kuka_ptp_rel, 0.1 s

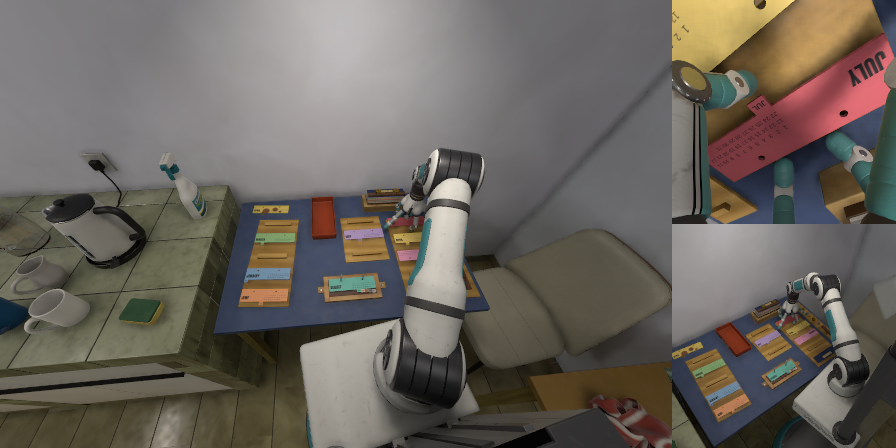R joints 30 57 76 0 46 -21, 614 -318 23, 0 0 -100, 99 -16 0, 74, tips 0 -45 147, 111 -36 131, 26 36 147, -26 36 146, -111 -36 131. Torso joints 702. Base. Camera 18 166 844, 62 -16 -77, -24 -97 0

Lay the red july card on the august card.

GRIP(71.6)
SET_thumb({thumb_x 0.0, thumb_y 2.6, thumb_z 0.6})
SET_middle({middle_x -1.0, middle_y -1.1, middle_z 0.1})
